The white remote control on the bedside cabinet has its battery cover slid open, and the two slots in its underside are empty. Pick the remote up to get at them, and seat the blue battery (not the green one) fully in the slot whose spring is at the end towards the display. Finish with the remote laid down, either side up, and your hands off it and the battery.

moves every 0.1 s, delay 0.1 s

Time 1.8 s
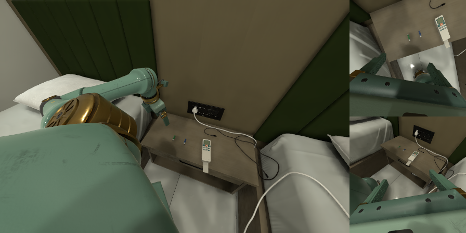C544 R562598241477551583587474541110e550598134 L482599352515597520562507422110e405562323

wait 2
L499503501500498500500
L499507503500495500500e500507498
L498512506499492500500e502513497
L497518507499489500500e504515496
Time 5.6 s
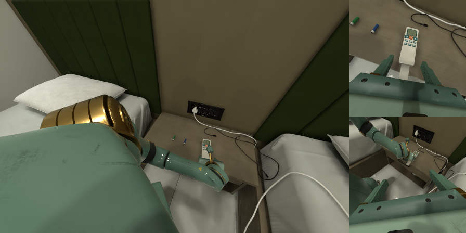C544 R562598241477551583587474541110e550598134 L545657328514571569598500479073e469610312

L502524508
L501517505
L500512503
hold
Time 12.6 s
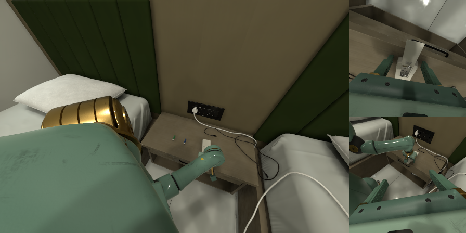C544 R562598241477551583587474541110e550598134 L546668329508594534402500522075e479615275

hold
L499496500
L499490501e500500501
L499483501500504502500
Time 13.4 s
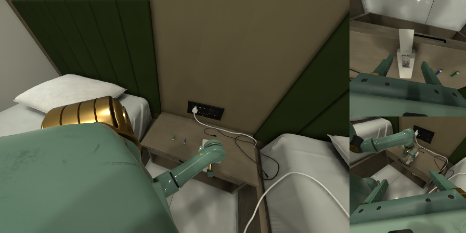C544 R562598241477551583587474541110e550598134 L544659331508594534411491545075e478615276

L487488513505542515500e478501533
L485492515505543516500e474499537
L482495517506544516500
L481497519506544516500
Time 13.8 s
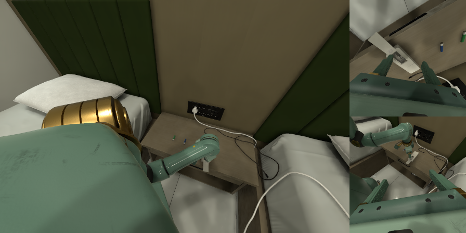C544 R562598241477551583587474541110e550598134 L539654336509593536458471586075e469616289

L481498519505543516460
L481499518505543516460
L481499519506544516460
L482501518506543516484
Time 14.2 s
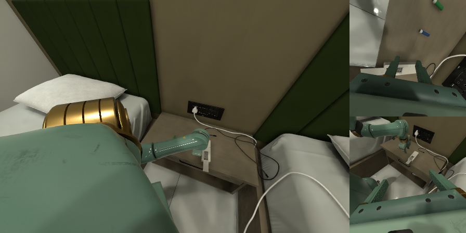C544 R562598241477551583587474541110e550598134 L530654344511592538526461588033e455610308

L482502518507543516500
L482502517507542517500
L482503517507543517500
L484506516507543517500
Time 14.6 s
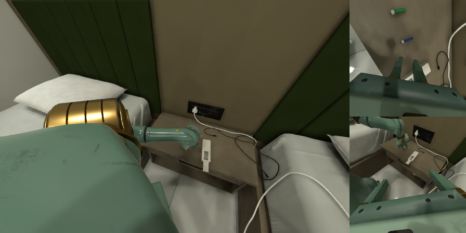C544 R562598241477551583587474541110e550598134 L523655351513591540581467549027e445598326

L486509514507542517500
L488511512507541517500
L489512510507538516500
L492510507505528512500
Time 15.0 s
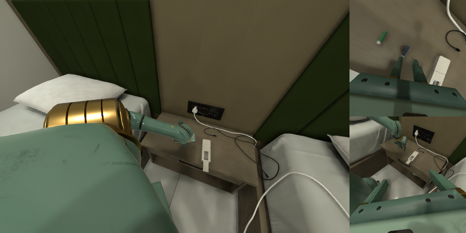C544 R562598241477551583587474541110e550598134 L517659357515590541599489489027e441585338

L496506504503517508500
L498503501501508504500
L499501501500503501500
L499499500500501500500
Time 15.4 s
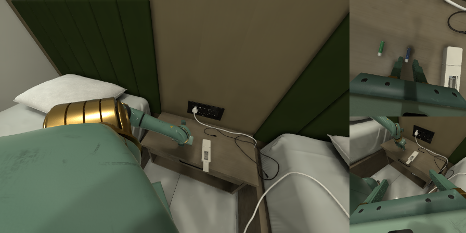C544 R562598241477551583587474541110e550598134 L515662359515590541594500466027e442582341

L500499500
hold
L500500500500500500500
hold
hold
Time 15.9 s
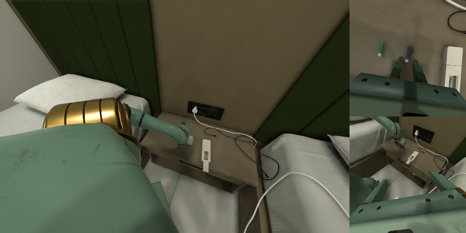C544 R562598241477551583587474541110e550598134 L515662359515590541594500465027e442581341

L500504500
L500508501500501500500
L500511502
L500511504
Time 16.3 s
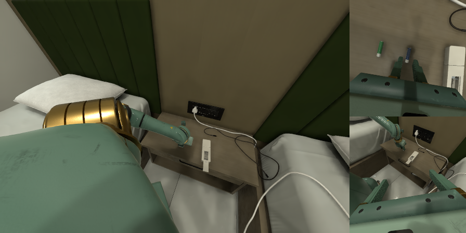C544 R562598241477551583587474541110e550598134 L515664359515590541594500465027e442582341

L501509503
L501506502
L500503502
hold
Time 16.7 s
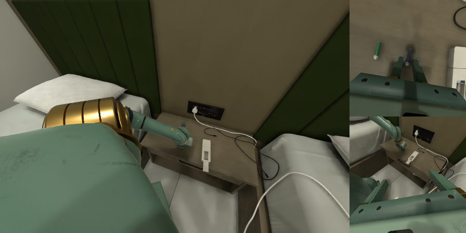C544 R562598241477551583587474541110e550598134 L515668361515590541594500465027e443584339

hold
hold
L500500500500500500473
hold
hold
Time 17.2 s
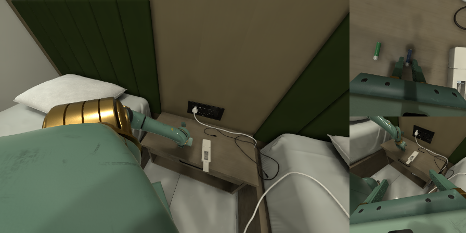C544 R562598241477551583587474541110e550598134 L515668361515590541594500465010e443584339

hold
L500497499
L500492499
L502485496
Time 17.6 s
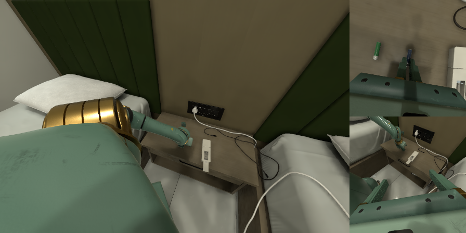C544 R562598241477551583587474541110e550598134 L516668361515590541594500465009e443584339

L508479490498499501500
L515478481496498501500
L523481472494497502500
L529486465492496502500
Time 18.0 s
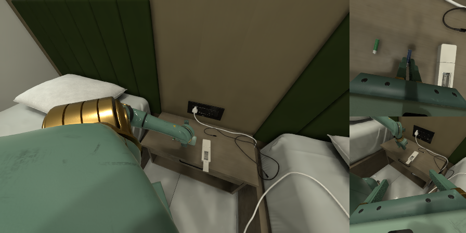C544 R562598241477551583587474541110e550598134 L520659355514592538594500466009e444583341

L532491462492495502500
L532495461492495503500
L532496461491496503500
L530497463492496502500
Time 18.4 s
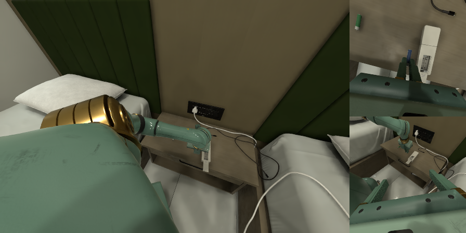C544 R562598241477551583587474541110e550598134 L533656339508596527596500473009e456593336

L529498466493496502500e533518480
L523500475494497501500
L515504487496498501500
L507505497498499500500
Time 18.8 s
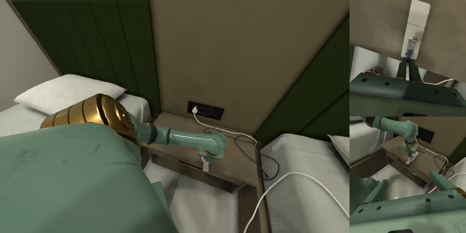C544 R562598241477551583587474541110e550598134 L544656327504598518598500478009e470600328

L503504501
L501502503
hold
hold
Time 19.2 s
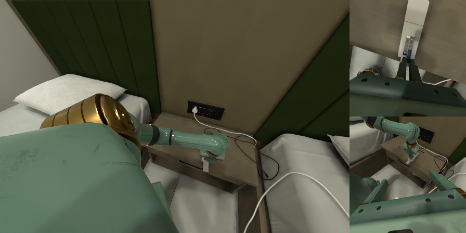C544 R562598241477551583587474541110e550598134 L546658327504598517598500478009e472601327

L499500500
hold
hold
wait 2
L501502504497500501500
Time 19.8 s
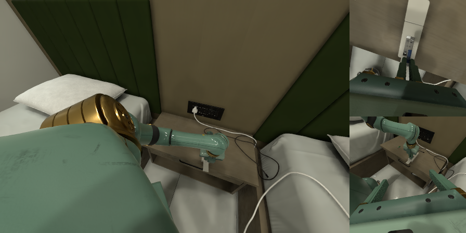C544 R562598241477551583587474541110e550598134 L546658327504598517598500478009e472601327

L503505508494500502500
L504507510493500501500
L503509510494500500500
L502509508
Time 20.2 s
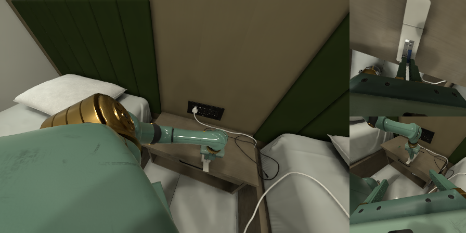C544 R562598241477551583587474541110e550598134 L547661330502600509598500478009e474600328

L501507505500501500500
L500504504502501500500
L500502503
hold
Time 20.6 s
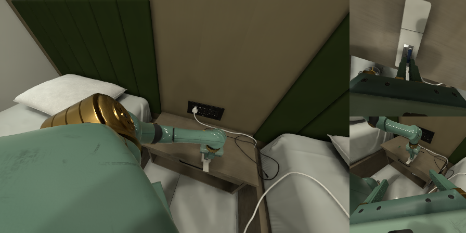C544 R562598241477551583587474541110e550598134 L548664333502600509597500478009e475600328

hold
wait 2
L500499500501500500515
L500499500501500500509
hold
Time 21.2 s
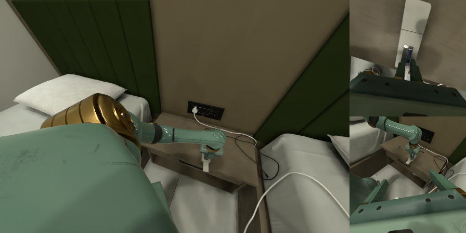C544 R562598241477551583587474541110e550598134 L548664333502600509597500478024e475600328

hold
L500497500
L500491500
L499489499503500499500
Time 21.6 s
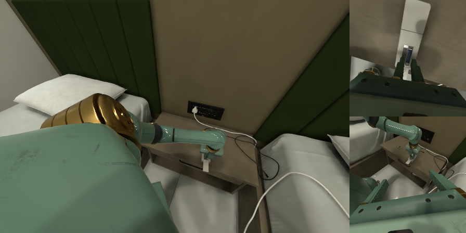C544 R562598241477551583587474541110e550598134 L548663333502600510597500477018e475600328

L498494498509499498500
L497498497513499497500
L497498496514500497500
L496498496515500497500
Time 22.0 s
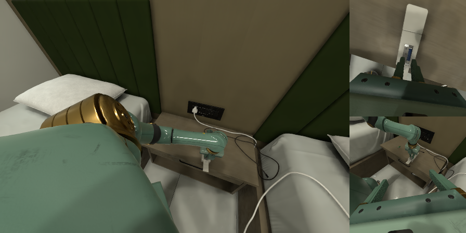C544 R562598241477551583587474541110e550598134 L547661332504598521598500478018e473600328

L497498497515500497500
L498499497511500497482
L499501499
L499501500502500500500
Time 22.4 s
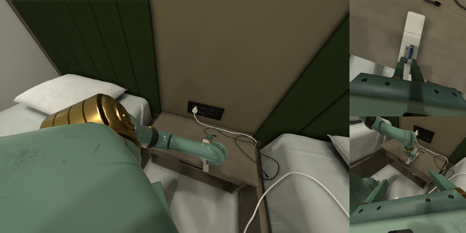C544 R562598241477551583587474541110e550598134 L546660331509592539598500478014e471602325

hold
L500500500500500500500
hold
L500499500
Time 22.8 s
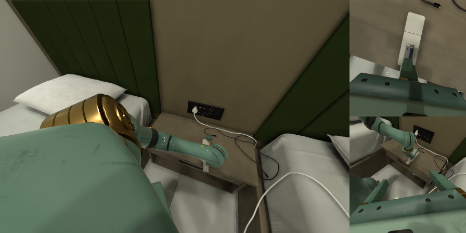C544 R562598241477551583587474541110e550598134 L546661331509591541598500478000e471603325

hold
hold
hold
L500502500
L500503501
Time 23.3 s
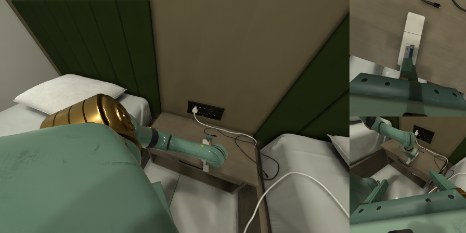C544 R562598241477551583587474541110e550598134 L546660331509591541598500478000e471603325

L500504501
L500504502
L500504502
L500504503
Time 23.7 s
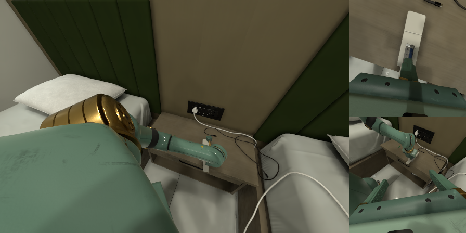C544 R562598241477551583587474541110e550598134 L546662331509591541598500478000e471603325

L500504504
L500505506
L500505506
L500505506
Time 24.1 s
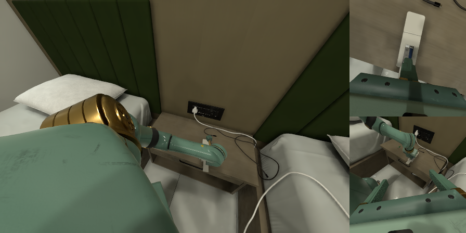C544 R563598241477551583587474541110e550598134 L547662333509591541598500478000e472602325

L500505505
L500503503
hold
hold
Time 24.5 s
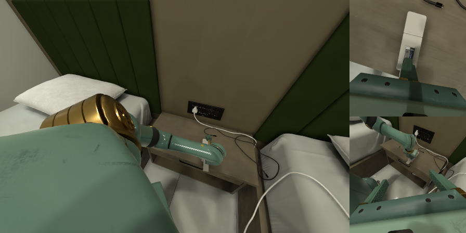C544 R562598241477551583587474541110e550598134 L547664334509591541598500478000e472602326

hold
L500494500
L500488499501500500500
L499489497506500498500
L498495494511500497500
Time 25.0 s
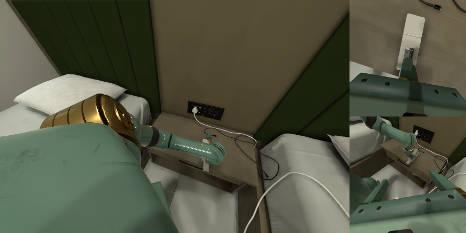C544 R562598241477551583587474541110e550598134 L547662334509591541598500478000e472602326

L497497492516500497500
L498497491518500496540
L498497491516500496540
L498497492513500497540
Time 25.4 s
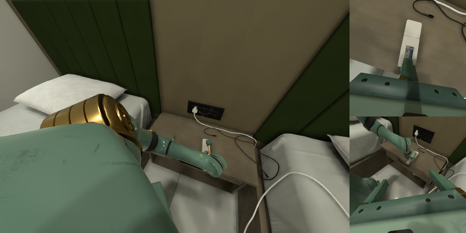C544 R562598241477551583587474541110e550598134 L546660331513580559598500478000e471605321

L498498496508500498540
L499500498504500499533
L499500500
hold
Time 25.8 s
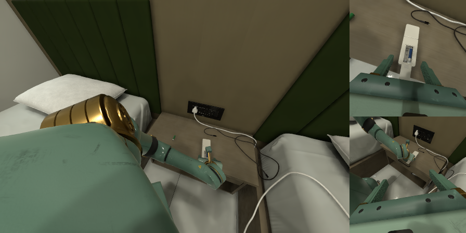C544 R562598241477551583587474541110e550598134 L545660329516571569598500478073e471607318

hold
hold
L500504501
L501509503
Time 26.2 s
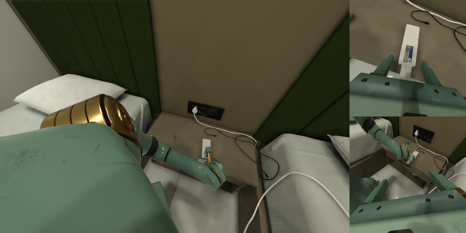C544 R562598241477551583587474541110e550598134 L545660329516571569598500478073e471607318

L501513504500499500500
L501514504
L501512503
L501508502
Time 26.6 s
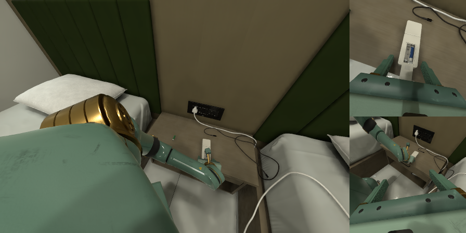C544 R562598241477551583587474541110e550598134 L546666331515571569598500479073e472607318

L500504500
hold
hold
hold
L500499500500500500460
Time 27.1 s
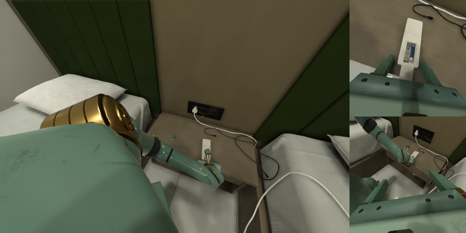C544 R562598241477551583587474541110e550598134 L546667331515571569598500479073e473607317

L500499500500500500460
L500499500500500500460
L500500500500500500490
L500499500500500500490
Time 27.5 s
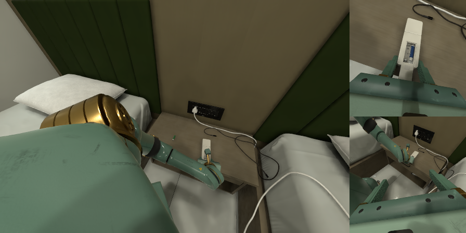C544 R562598241477551583587474541110e550598134 L546667331515571569598500479052e473607317

L500493500500499499490
L500486500501497496500
L499478501501490488500
L500471502502483478500
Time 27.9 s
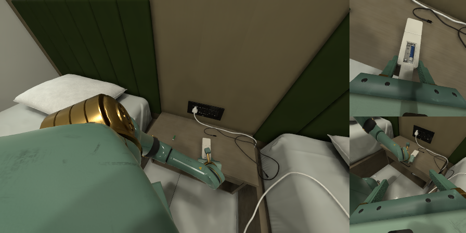C544 R562598241477551583587474541110e550598134 L546664331515570570598496483052e472607317

L501469503502476470500
L501471504503472465500
L500473506502471463500
L500474507502473461500
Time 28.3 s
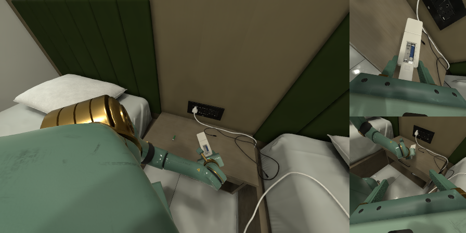C544 R562598241477551583587474541110e550598134 L546651333518561577586452517052e467610311

L501475508502475460500e495505485
L502477509502476459500e497504486
L502480510501477458500e498504486
L502481511501478458500e498504486
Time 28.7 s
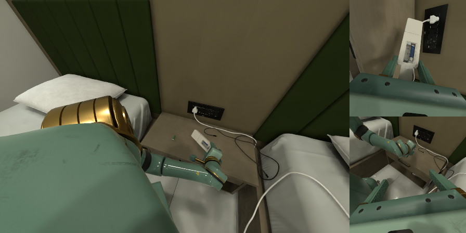C544 R562598241477551583587474541110e550598134 L547641336520548585534415540052e465613304

L502484511501480456500e498503488
L502488511501483456500
L502490511501484456500
L501492511500485456500
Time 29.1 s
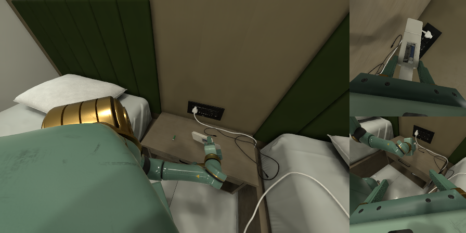C544 R563598241477551583587474541110e550598134 L548635342521534592464415540052e465614298

L501495510498486455500e502502490
L502498509496487455500
L502499509495489456500
L501501507494490459500
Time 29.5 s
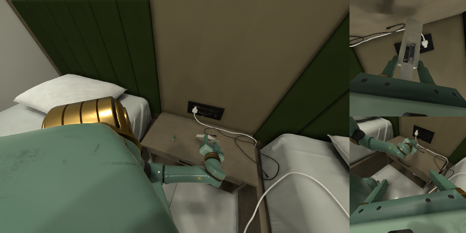C544 R562598241477551583587474541110e550598134 L549634346521524595413459529052e466615293

L500501505495493468500
L500500503497495479500
L500500501499497490500
hold
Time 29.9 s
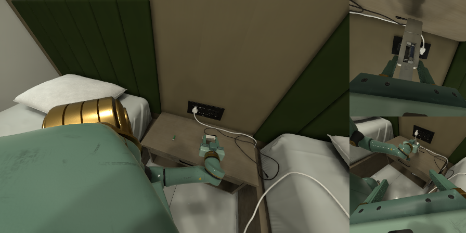C544 R562598241477551583587474541110e550598134 L550634348521521596402499521052e466616289

hold
hold
L499504500500501500505
L499510499e499500504
L498515494499500500500
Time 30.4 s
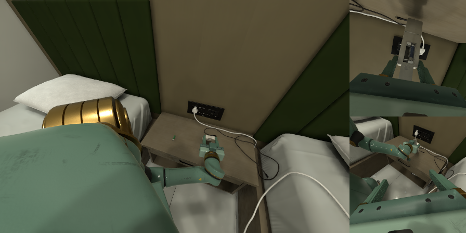C544 R562598241477551583587474541110e550598134 L549636348521521595402500521052e467616289

L497517488497500501500
L496517483492500502500
L496518482486500503500
L497517483482500504500
